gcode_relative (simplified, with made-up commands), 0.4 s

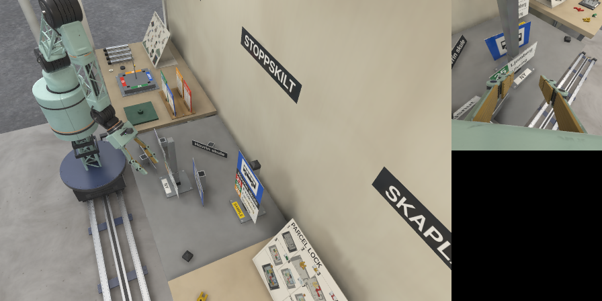R 346 -717 153, 41 -54 -74, -80 -59 -1, 76. Base. Camera 258 -1764 1379, 30 60 -74, 91 -41 4

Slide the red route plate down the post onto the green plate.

G91 G1 X3.1 Y24.8 Z-1.1 A0.0 B0.4 C-16.7 S76.1
